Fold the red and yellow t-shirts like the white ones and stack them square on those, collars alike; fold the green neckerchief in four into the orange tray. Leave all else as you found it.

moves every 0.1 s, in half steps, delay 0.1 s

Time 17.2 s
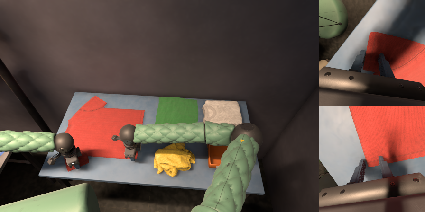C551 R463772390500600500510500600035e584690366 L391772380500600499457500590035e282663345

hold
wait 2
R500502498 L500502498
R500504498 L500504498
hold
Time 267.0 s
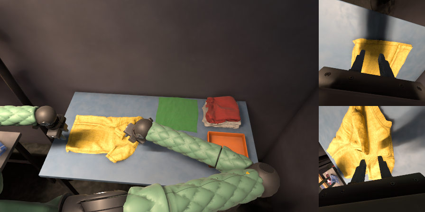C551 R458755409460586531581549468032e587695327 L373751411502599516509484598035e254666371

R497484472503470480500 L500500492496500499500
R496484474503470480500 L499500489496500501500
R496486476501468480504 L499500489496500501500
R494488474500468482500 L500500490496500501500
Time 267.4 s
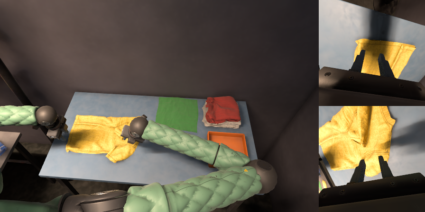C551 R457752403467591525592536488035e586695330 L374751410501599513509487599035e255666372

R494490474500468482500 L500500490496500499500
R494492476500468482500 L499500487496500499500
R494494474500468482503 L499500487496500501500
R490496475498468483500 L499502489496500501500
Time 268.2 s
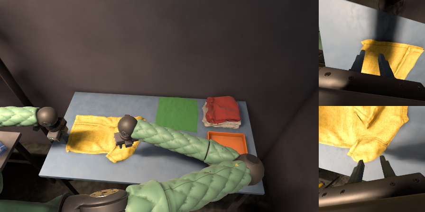C551 R454750394483598511593512535042e580703340 L374753406501600506509494599035e255668372

R470498478498468485503e461532550 L500508490
R466498477495466486500e456534553 L499508489496500499500
R466496479495466486500 L499510487496500501500e505504505
R464498479495468486500 L501510488496500501500
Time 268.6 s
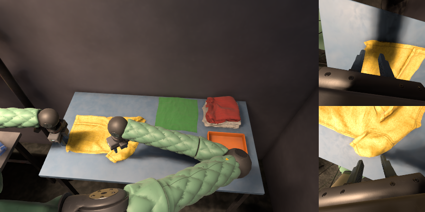C551 R448750389491599506581504558045e572709349 L374755404501600503509497600035e256669372

R464498479495468488500 L503510488
R471496485496474493500 L500508490498500500500
R478496488497482495500 L500504492498500500500
R489498493499492498500
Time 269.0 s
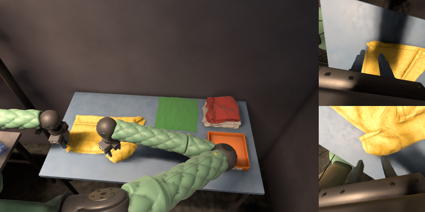C551 R441750385499600501566500575045e563716359 L375758402500600501509499600035e257670373

hold
L500498498
R499496498
hold
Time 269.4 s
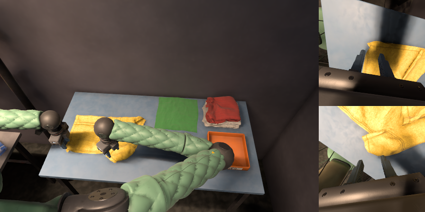C551 R440750385500600500564500577045e561717360 L375758402500600500509500600035e257670373

hold
R494510499500498498497 L499504496
R491524502500496498494 L499512496
R488536505500494500500 L499518496
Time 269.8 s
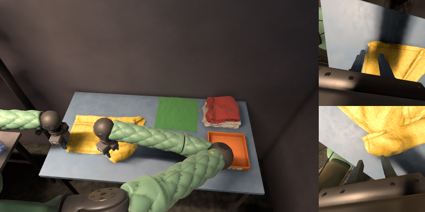C551 R439752385500600500563500578045e561717361 L375759401500600500509500600035e257671373

R486542505500492500491 L499522496
R487548503500492500500 L499526494
R491548502 L499526496
R494548501500498500500 L499528498
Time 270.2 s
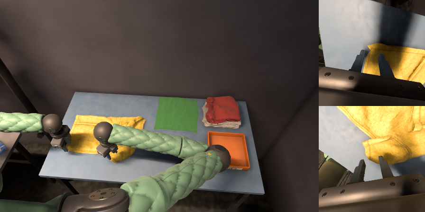C551 R437762386500600500559500581036e559721360 L375765401500600500509500600035e257674373

R496546499 L499530498
R499534498 L499524498e509512504
R499522498 L500516498
R499514498 L500510498
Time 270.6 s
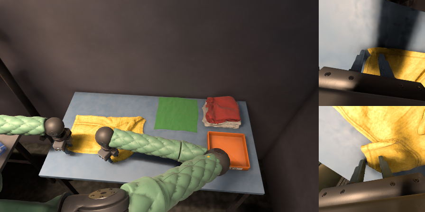C551 R437771387500600500558500581036e558725357 L375771401500600500509500600035e258677373

R499510498 L499508498
R499506498 L498506500
R499508498 L498506500
R499508498
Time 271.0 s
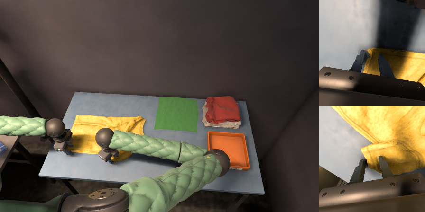C551 R437772387500600500558500581036e558725357 L375773401500600500509500600035e259678374

L499506498
hold
R499508498
R499508498500500502495 L498506500498500500495
R500508500
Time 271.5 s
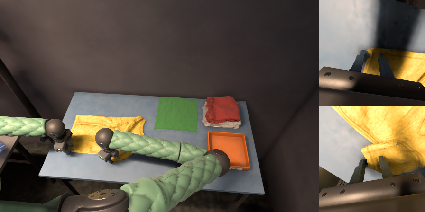C551 R437772387501600501558499581036e558725357 L375773401500600501509499600035e259678374

R500508500498500501492 L498506501498500501489
hold
R499508498498500501490 L498506500498500500490
R500508498498500501490 L498506501
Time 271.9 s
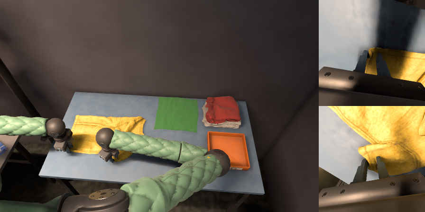C551 R437772387501600501558499581025e558725357 L376773401500600500509500600023e259678374

R500508498498500501496 L498506500498500500497
L498506501
R500508498498500501494 L498506501500500500494
R500508500498500501494 L498506501500500500495
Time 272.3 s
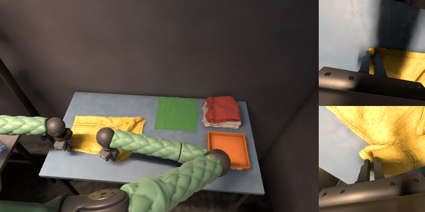C551 R437772388501600501558499581004e558725357 L376773402500600500509500600003e259678374

R500508500 L498506500
hold
L498506500
hold
L498506500
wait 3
